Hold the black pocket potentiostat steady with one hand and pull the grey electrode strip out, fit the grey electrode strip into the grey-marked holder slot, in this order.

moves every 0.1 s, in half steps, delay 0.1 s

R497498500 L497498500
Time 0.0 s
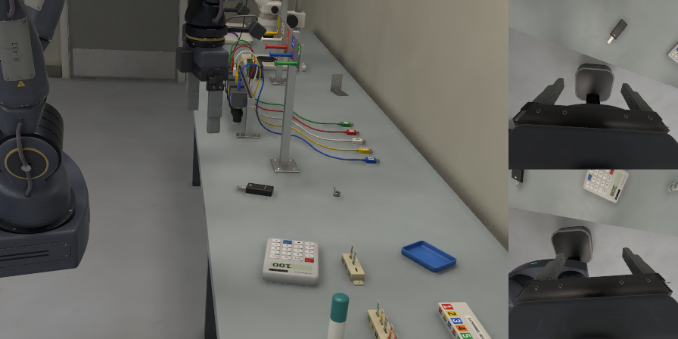C523 R484599533500600500535500406110e413531500 L478607621500600500535500406110e404534641

B499495505
B498484516
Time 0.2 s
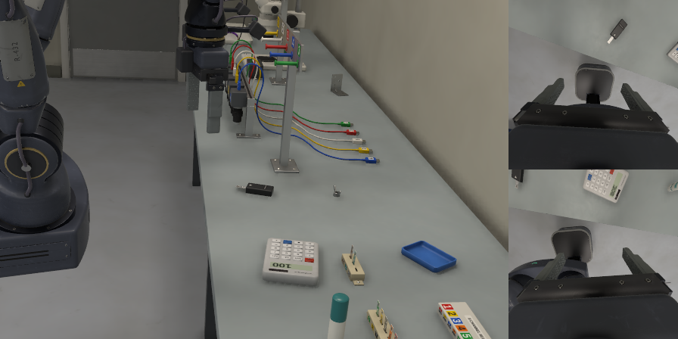C523 R484599533500600500536500407110e413531500 L478607621500600500536500407110e404534641

B497468532
B496454545
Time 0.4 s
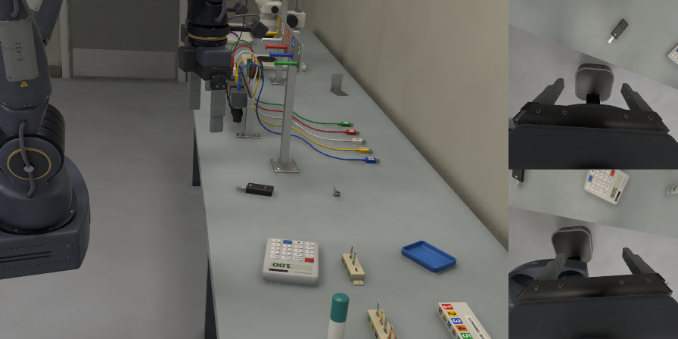C523 R486599533500600500539500408110e418531496 L477607620500600500539500408110e402534636

B495444554
B495441558
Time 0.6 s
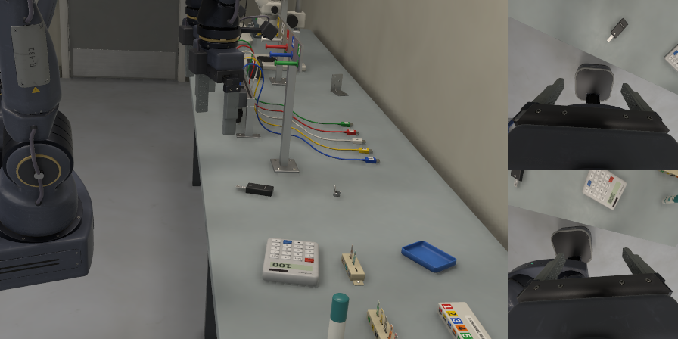C523 R492599529500600500546500411110e426531488 L476607616500600500546500411110e400534627

B495445555
L498500504 B496453547
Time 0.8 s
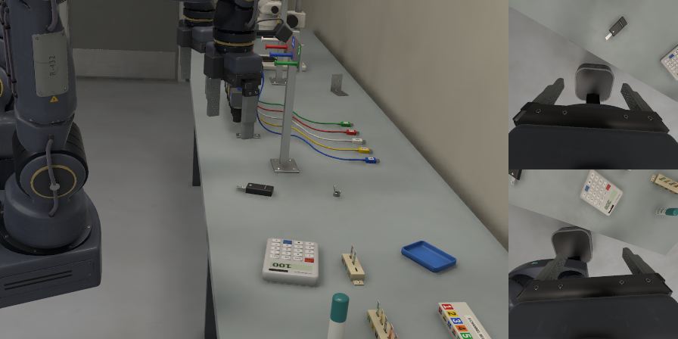C523 R499599527500600500553500415110e436531481 L476607612500600500553500415110e399534617

B497467532
B498484516
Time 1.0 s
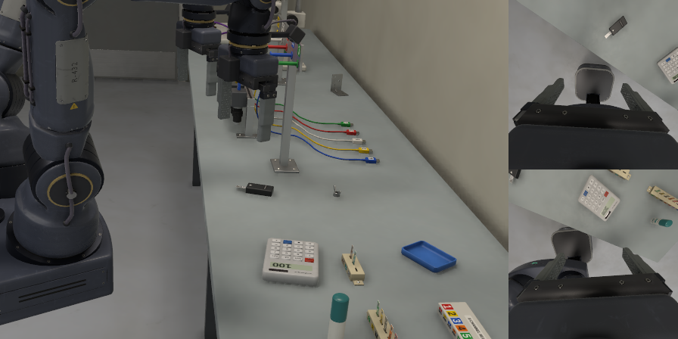C523 R503599525500600500558500418110e443531477 L476607609500600500557500418110e398534611

hold
hold
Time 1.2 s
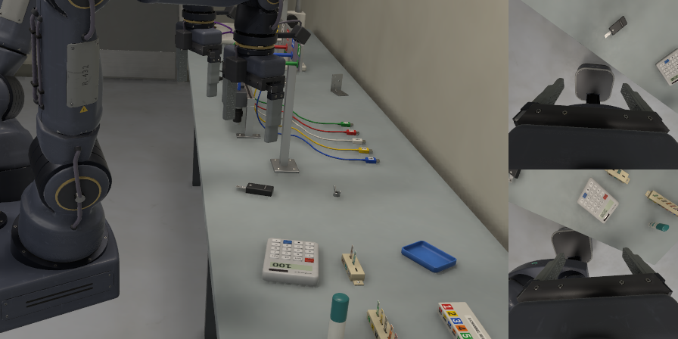C523 R503599526500600500558500419110e443531476 L475607609500600500558500419110e398534610

hold
hold
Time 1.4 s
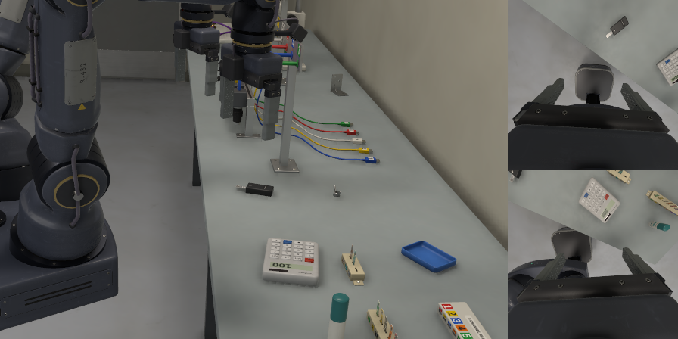C523 R503599526500600500558500419110e443531476 L475607610500600500558500419110e398534610

hold
hold
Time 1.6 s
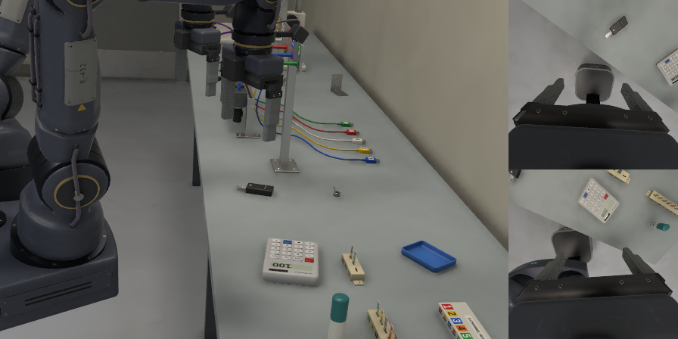C523 R503599526500600500558500419110e443531476 L475607609500600500558500419110e398534610

hold
R502510516497506502460 L501508502502506496460
R507524532495512506460 L508520504504512492460
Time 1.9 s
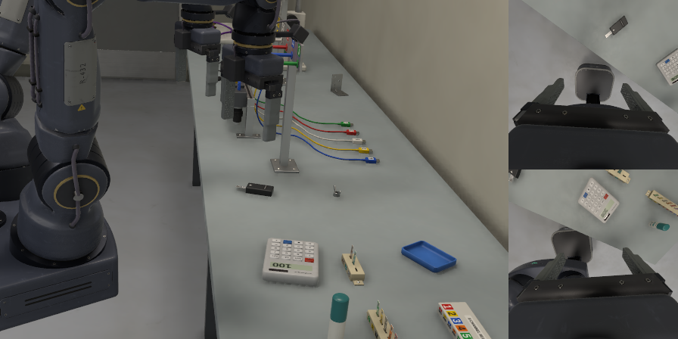C523 R503599526500600500558500418110e445531477 L475607609500600500558500419110e398534610

R514542555492518513460 L515534506506518488460
R517550570490524517500 L520540507509522486500
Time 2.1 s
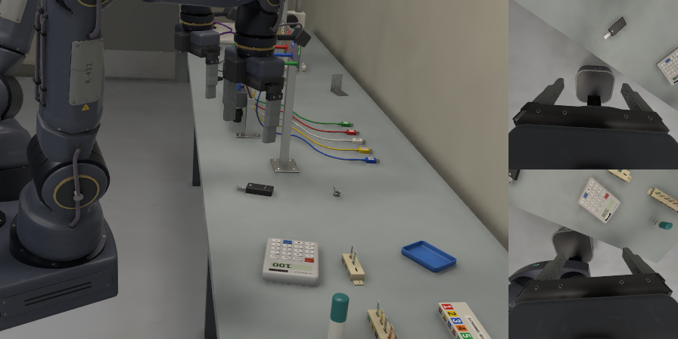C523 R504602530497600497554500416110e452532480 L476610610503600502554500416110e398534610

R520558580492526519500 L523546508510526483460
R520558580492526519500 L523546508510526483460
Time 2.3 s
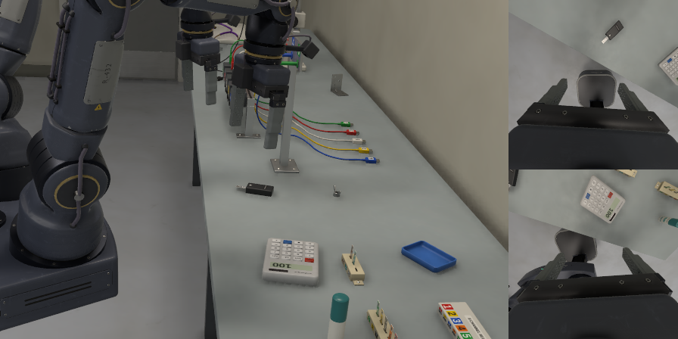C523 R506608538489599494546500411110e463533487 L479615611509600505546500411083e399534611

R519558578493528518500 L522548506507526482460
R519556578493528518500 L522548506506524481464
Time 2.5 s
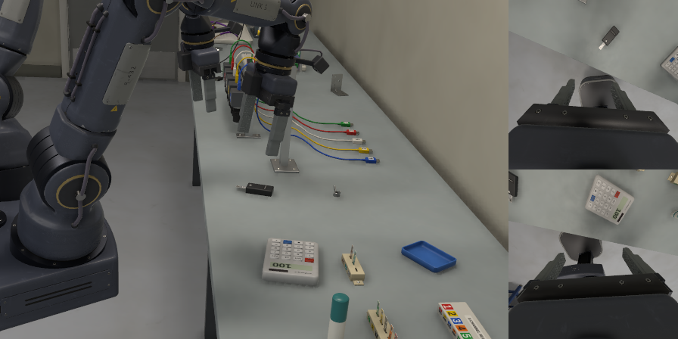C523 R509614546482598492537500407105e473537495 L482620612515599506538500407055e399535612

R521556582494528519460 L522548506506526481500
R523556580497526520472 L522546506506524481500
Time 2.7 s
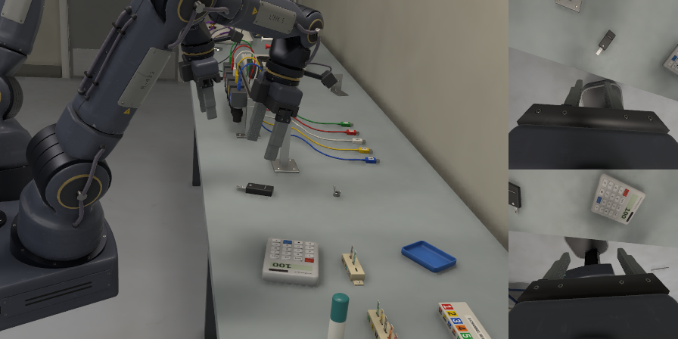C523 R511620555474596492528499404076e481541503 L484625612522597507529500404026e400535613

R524556579497526520500 L522548506506524481500
R524554579497526520500 L522550503503524480500
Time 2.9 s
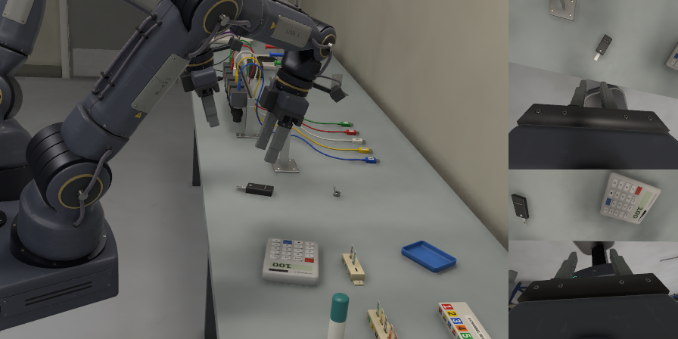C523 R514626563467594494519500402055e488547510 L487630613529595506521500402026e401536614

R526554581499526518500 L521550502503524480500
R527556582502526519500 L521552502502524479500
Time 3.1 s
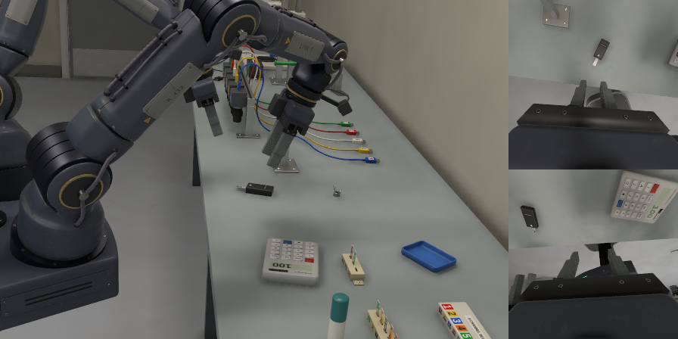C523 R516632571459591496509499400055e495554518 L489635613536593504512500401026e403538616

R521556582502526516500 L520550500500522480500
R512556583501524514500 L518550501500520480500
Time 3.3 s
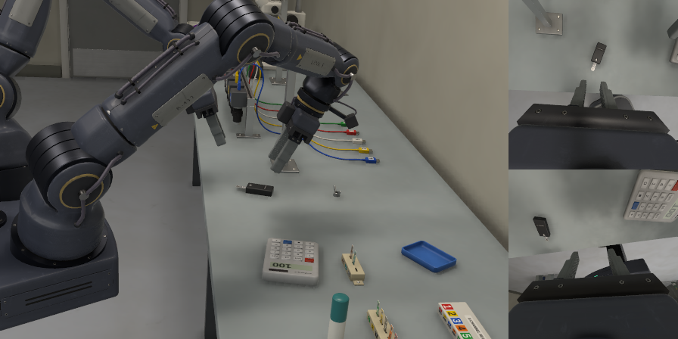C523 R519637580453588500500500400055e499562525 L492641613543590502504500400026e406540618

R502556586501520512500 L520550500500520483500
R493556588503518510500 L520550500500520483500
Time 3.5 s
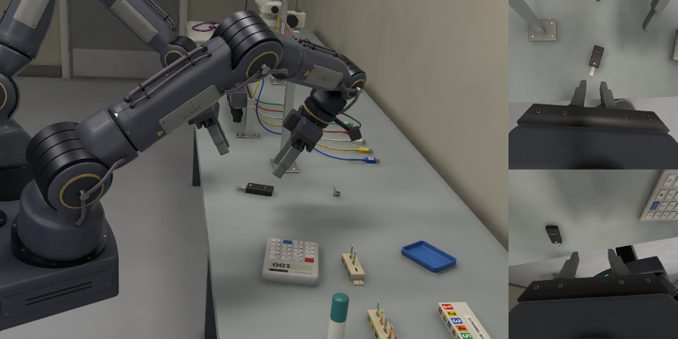C523 R520643588449586503492499400055e502571532 L494646613549587498496500400026e409542621

R486550581502516506500 L521544502498518481500
R481546574502512503500 L516542501498516484500
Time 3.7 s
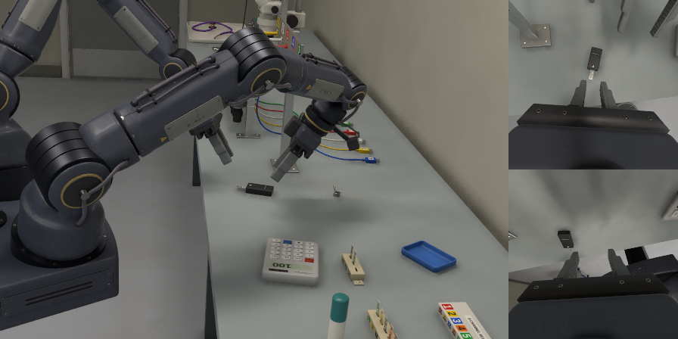C523 R520649597446584507486499401055e503577537 L496651614553584494489500401026e411546624

R481536562503508500500 L513534500498514487500
R483528548503506500500 L511526502498510491500
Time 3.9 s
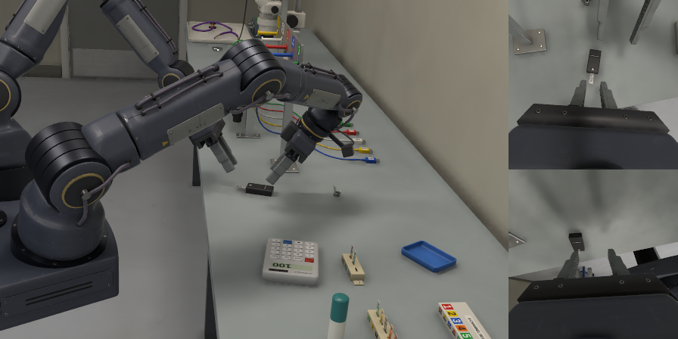C523 R518654605446583509482499402055e503581542 L498656614557582491484500401026e413549628

R487518530501506502500 L507518500500506493500
R490510517 L504510499499504496500
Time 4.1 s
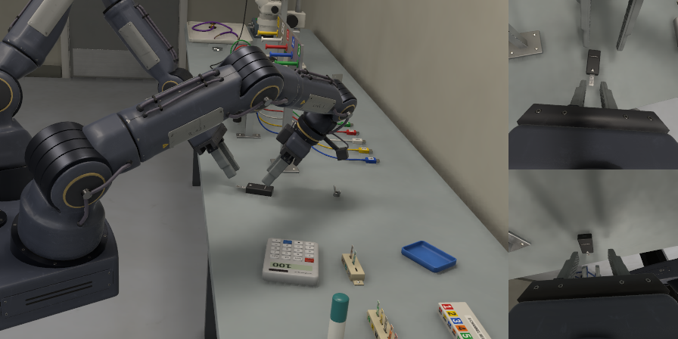C523 R516657609445583511480500402055e502584544 L499658614559580488481500402026e415552630

R495502506
hold
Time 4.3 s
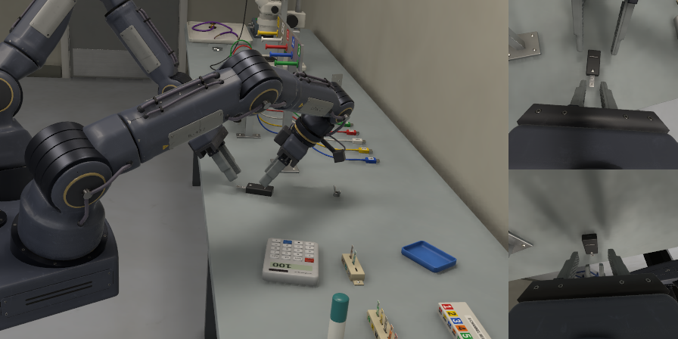C523 R516658611445583511479500402055e502584545 L500659614560579487479500402026e415553632

hold
hold
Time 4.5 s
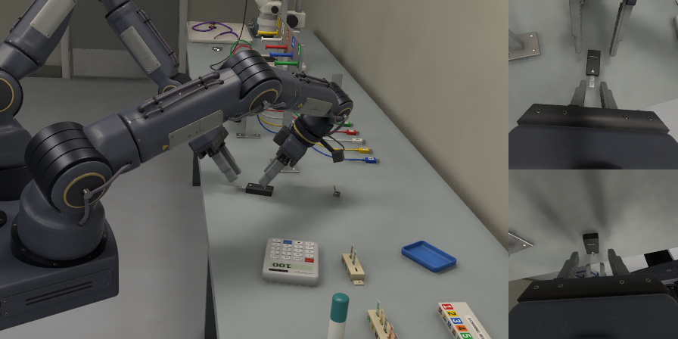C523 R515658611445583511479500402055e502584545 L500659614560579487479500402026e415553632

R499500498
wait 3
R497506500 L499502498
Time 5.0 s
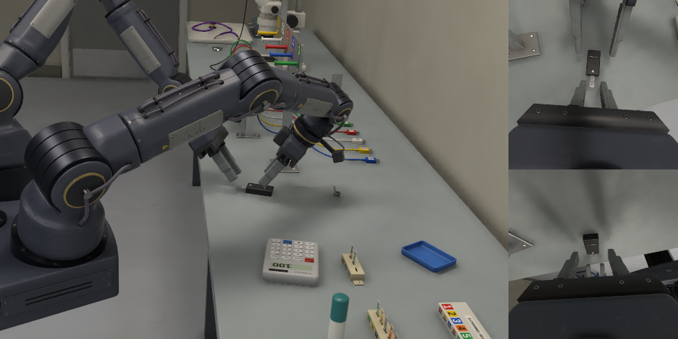C523 R516658611445583511479500402055e502584545 L500659614560579487479500402026e415553632

R497514502 L500508500
R498524501 L503512500
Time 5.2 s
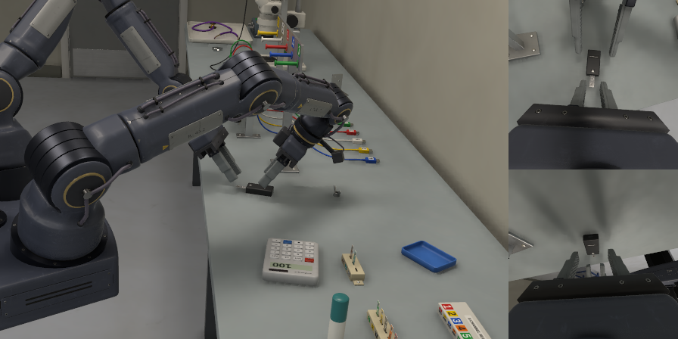C523 R515659611445583511479500402055e502585545 L500660614560579487479500402026e415553631

R498528501 L506514501
R497526500 L506510498
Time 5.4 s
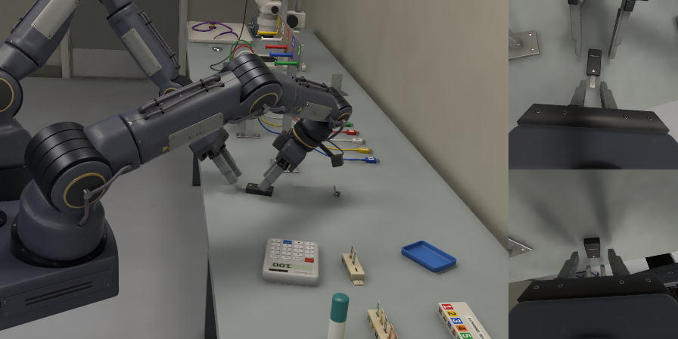C523 R515662611445583511479500402055e502587546 L500661614560579487479500402026e416554632

R497516500 L503506498
R499504498
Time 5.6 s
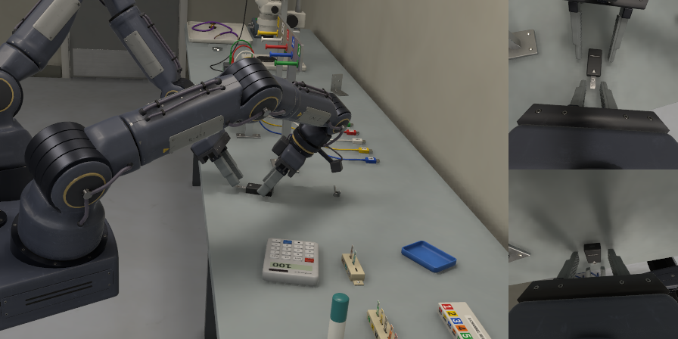C523 R515664611445583511479500402055e503588546 L501662614560579487479500402026e417555631

L499500498
R499500498500500497469
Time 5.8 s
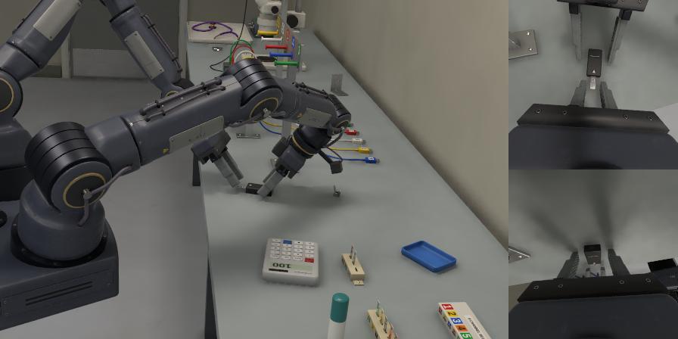C523 R515665611445583511479500402055e503588546 L501662614560579487479500402026e417555631

hold
R497498500500500500500
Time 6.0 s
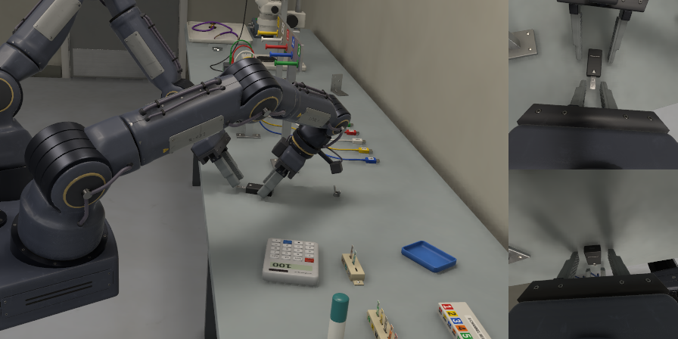C523 R515665611446583512479500402053e503588546 L501662614560579487479500402026e418555631

hold
hold
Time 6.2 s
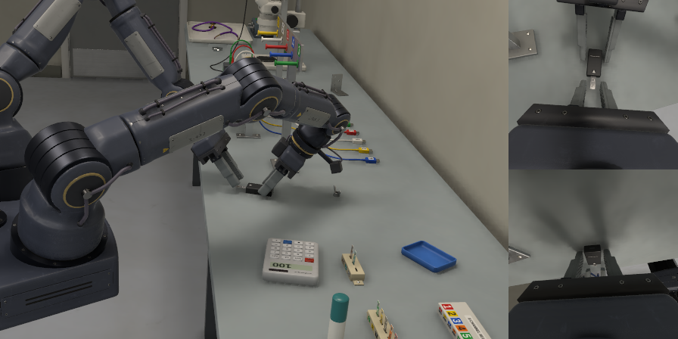C523 R515665611446583511479500402030e503588546 L501662614560579487479500402026e418555631

hold
R498498497
R498498497500500500494
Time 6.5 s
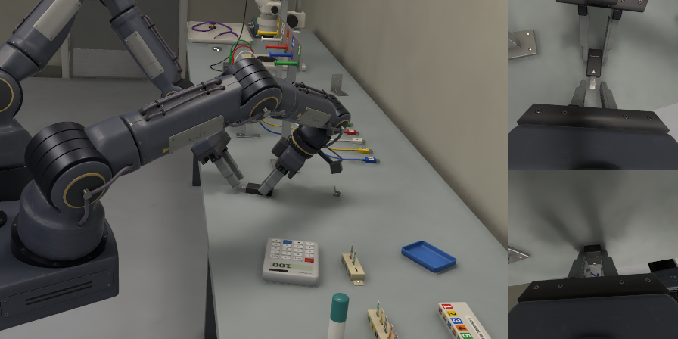C523 R515665611446583511479500402029e503588546 L501662614560579487479500402026e418555631

R499498498
hold
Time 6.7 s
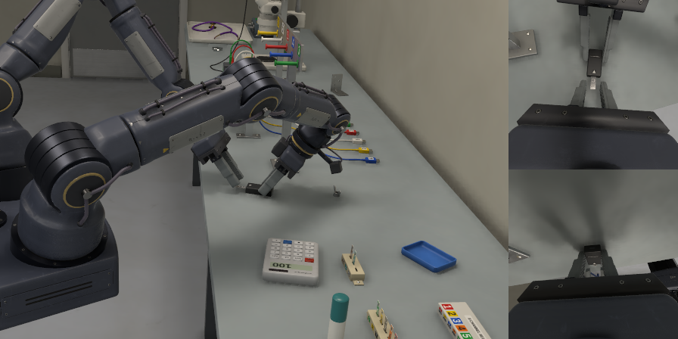C523 R515665611445583511479500402029e503588546 L501662614560579487479500402026e418555631

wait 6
R498496497
hold
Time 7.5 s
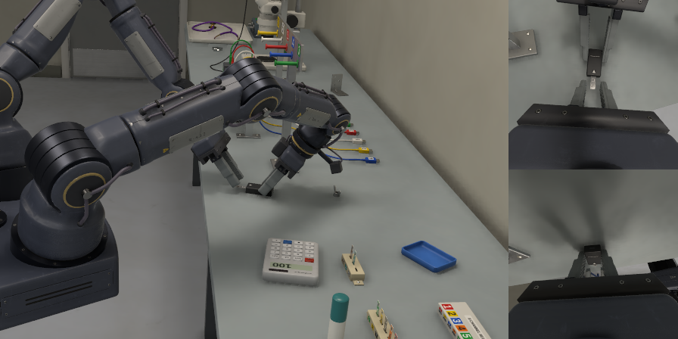C523 R515665611445583511479500402029e503588546 L501662614560579487479500402026e418555631

hold
hold
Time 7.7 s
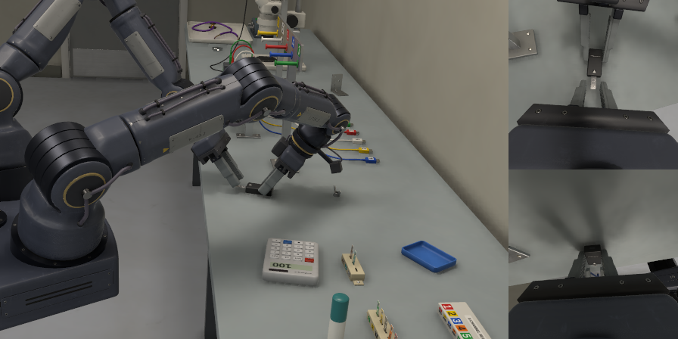C523 R515664611445583511479500402029e503588546 L501662614560579487479500402026e418555631

L502500499
L503504498
L506506498
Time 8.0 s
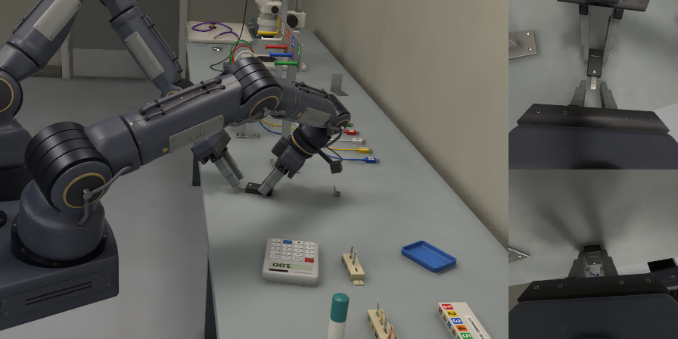C523 R515664611445583511479500402029e503588546 L501663614560579487479500402026e418555631

L506508498
L506508498
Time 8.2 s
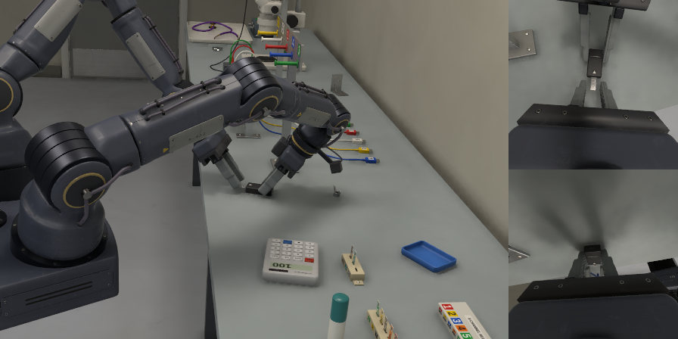C523 R515664611445583511479500402029e503588546 L502663614560579487479500402026e419556631

L503506498
L502502499
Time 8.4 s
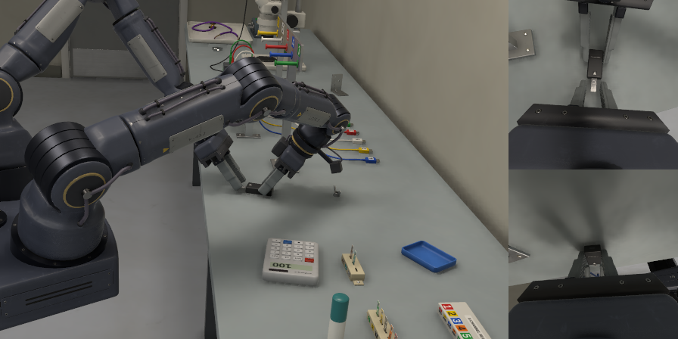C523 R515664611445583511479500402029e503588546 L503664614560579487479500402026e420556631

hold
hold
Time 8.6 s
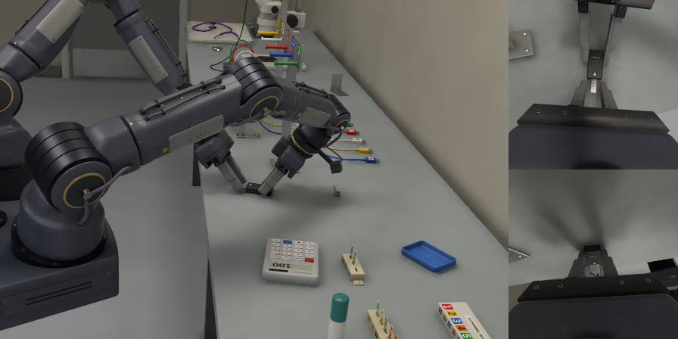C523 R515664611445583511479500402029e503588546 L503665614560579487479500402026e420557631

L499498498500502500481
hold
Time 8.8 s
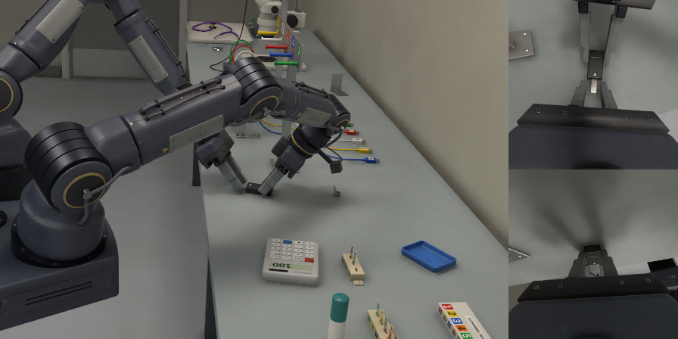C523 R515664611445583511479500402029e503588546 L503665614560579487479500402026e420557631

L499498498500500500500
hold
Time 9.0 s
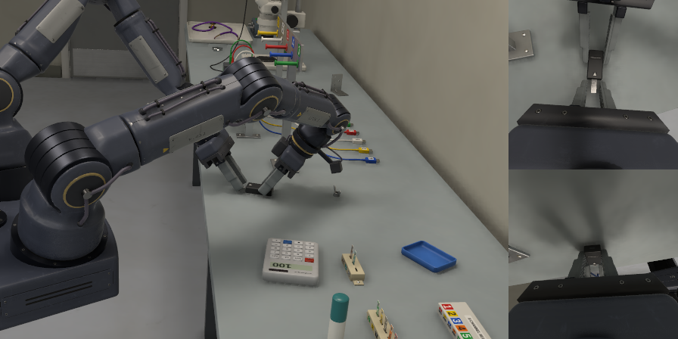C523 R515664611446583512479500402029e503588546 L503665614560579487479500402010e420557632

hold
hold
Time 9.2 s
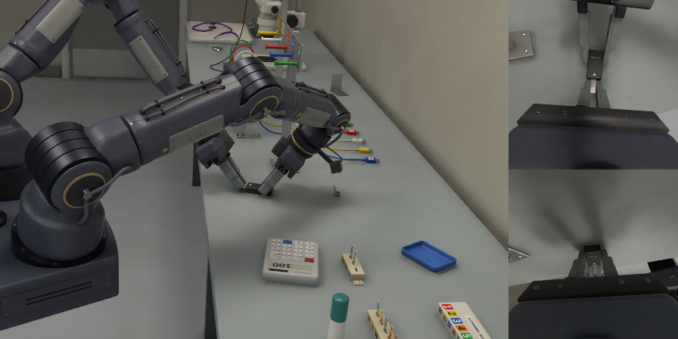C523 R515664611445583512479500402029e503588546 L503665614560579487479500402009e420557631

hold
L497500500
L493500500
L488500501
L484498502
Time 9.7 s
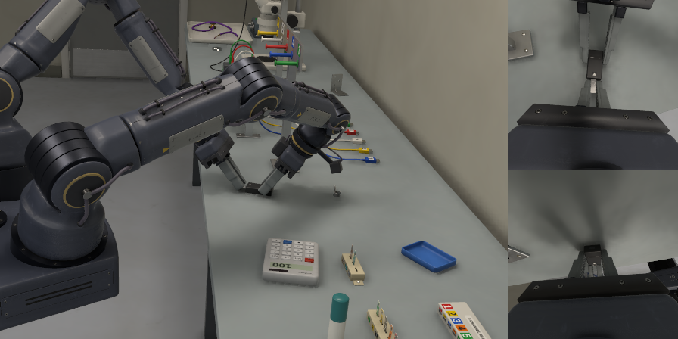C523 R515664611445583512479500402029e503588546 L503665614560579487479500402009e420557632

L480498503
L482498503
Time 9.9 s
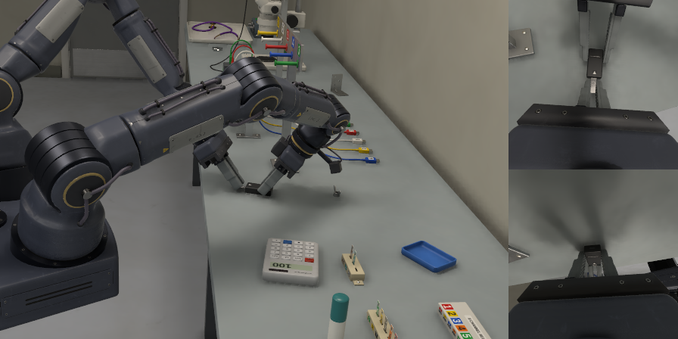C523 R515664611445583511479500402029e503588546 L501665614560579487479500402009e419556632

L490498500
hold
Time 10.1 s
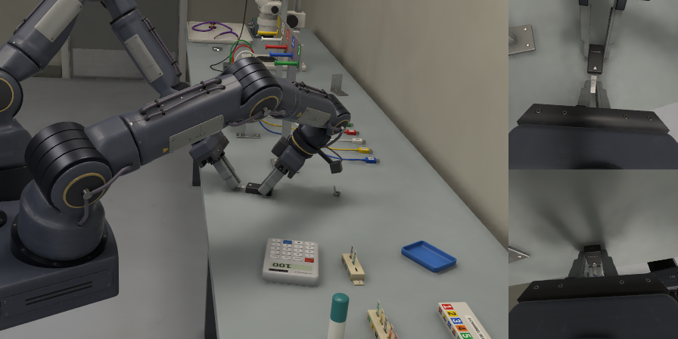C523 R515664611445583511479500402029e503588546 L500665615560579487479500402009e418555632

hold
hold
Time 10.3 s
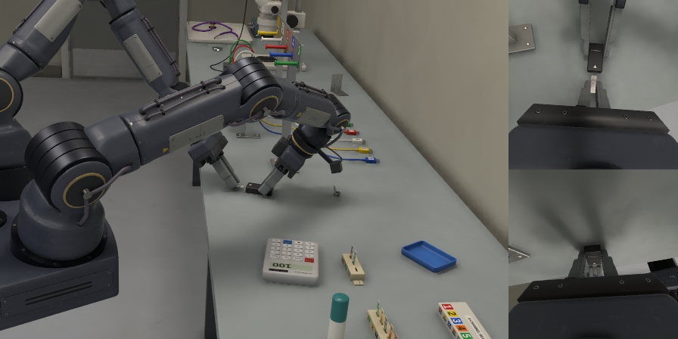C523 R515664611445583511479500402029e503588546 L500665615560579487479500402009e418555632

R496498498500500500526 L497490492502506503500
L495480486503512508500
L490468477505522514500
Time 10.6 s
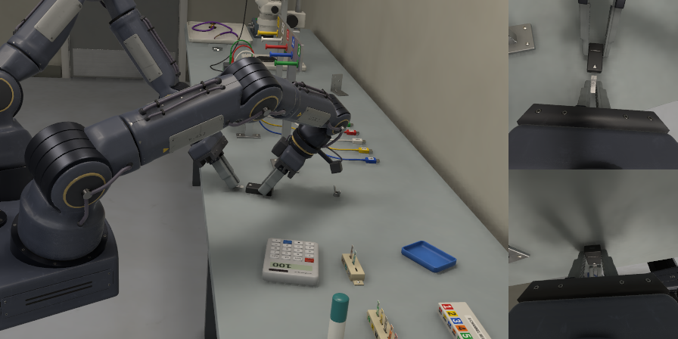C523 R515664611445583511479500402029e503587546 L499664614559580486476500403009e416555633

L489460468507532520500
R502490496 L488460464508538521500
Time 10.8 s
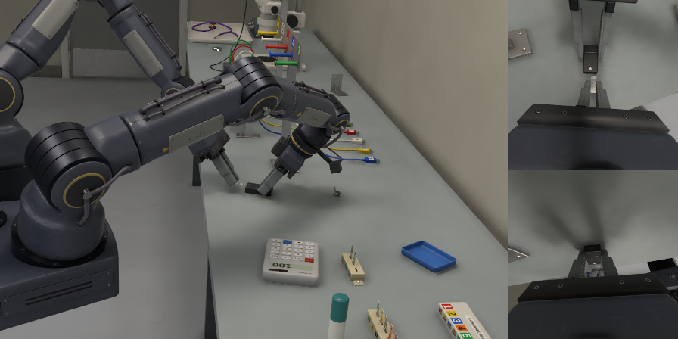C523 R515664611445583511479500402043e503587546 L498660611553583483468501405009e413557637

R503480488500498497500 L488466464510538523500
R508468471500496493500 L488472464511540522500
